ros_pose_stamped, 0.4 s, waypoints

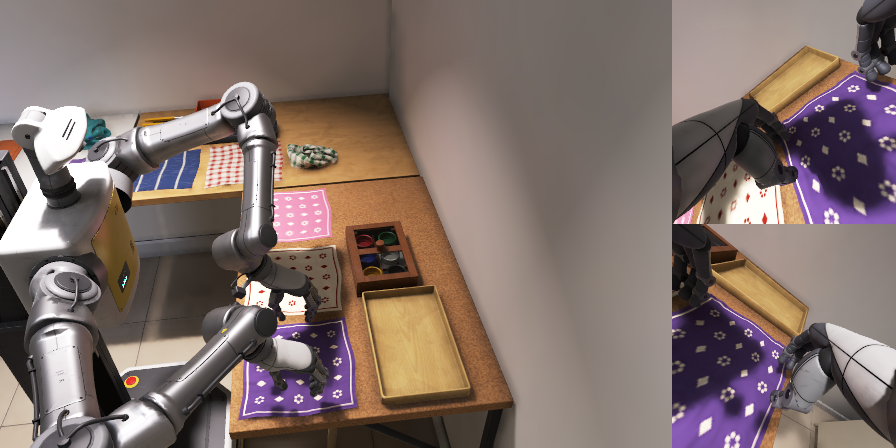R 504 -307 851, 0 0 -100, 100 -2 0, 44, tips 14 21 134, 25 82 135, 6 80 135, -11 81 131. L 507 -123 850, 0 0 -100, -100 2 0, 43, tips 14 -21 134, 25 -80 136, 7 -81 135, -11 -81 132. Base. Camera 543 -986 1805, 6 78 -63, 99 -11 -4
right_pose: {position: {x: 0.5042, y: -0.3067, z: 0.8509}, orientation: {x: 0.713, y: 0.701, z: -0.001, w: 0.000}}
right_gripper: {position: 0.0436}
right_thumb: {thumb_x: 0.0138, thumb_y: 0.0213, thumb_z: 0.1337}
right_index: {index_x: 0.0248, index_y: 0.0819, index_z: 0.1352}
right_middle: {middle_x: 0.0064, middle_y: 0.0802, middle_z: 0.1351}
right_ring: {ring_x: -0.0112, ring_y: 0.0812, ring_z: 0.1313}
left_pose: {position: {x: 0.5072, y: -0.1228, z: 0.8495}, orientation: {x: 0.701, y: -0.713, z: 0.000, w: 0.001}}
left_gripper: {position: 0.0432}
left_thumb: {thumb_x: 0.0138, thumb_y: -0.0212, thumb_z: 0.1341}
left_index: {index_x: 0.0247, index_y: -0.0803, index_z: 0.1356}
left_middle: {middle_x: 0.0069, middle_y: -0.0809, middle_z: 0.1353}
left_ring: {ring_x: -0.0110, ring_y: -0.0812, ring_z: 0.1315}
base: {forward: 0.0000, left: 0.0000, turn_left: 0.000}

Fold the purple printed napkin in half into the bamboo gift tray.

right_pose: {position: {x: 0.5034, y: -0.3076, z: 0.8280}, orientation: {x: 0.713, y: 0.701, z: -0.001, w: 0.000}}
right_gripper: {position: 0.0434}
right_thumb: {thumb_x: 0.0141, thumb_y: 0.0210, thumb_z: 0.1345}
right_index: {index_x: 0.0248, index_y: 0.0806, index_z: 0.1355}
right_middle: {middle_x: 0.0064, middle_y: 0.0808, middle_z: 0.1358}
right_ring: {ring_x: -0.0113, ring_y: 0.0809, ring_z: 0.1313}
left_pose: {position: {x: 0.5072, y: -0.1229, z: 0.8281}, orientation: {x: 0.698, y: -0.716, z: -0.001, w: 0.000}}
left_gripper: {position: 0.0433}
left_thumb: {thumb_x: 0.0132, thumb_y: -0.0211, thumb_z: 0.1340}
left_index: {index_x: 0.0247, index_y: -0.0804, index_z: 0.1355}
left_ring: {ring_x: -0.0110, ring_y: -0.0813, ring_z: 0.1315}
base: {forward: 0.0002, left: 0.0001, turn_left: 0.000}
